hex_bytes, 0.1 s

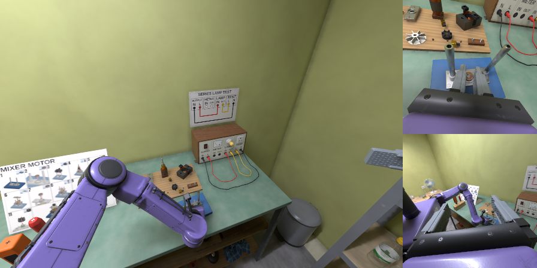R 265 145 129, -91 7 41, 41 -1 91, 94. L -47 638 420, -11 56 82, 99 -2 15, 20. Base. Camera 1510, 0 50 87, 100 0 0

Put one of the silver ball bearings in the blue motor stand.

800800800800800800000800800800800800800FFF800800800
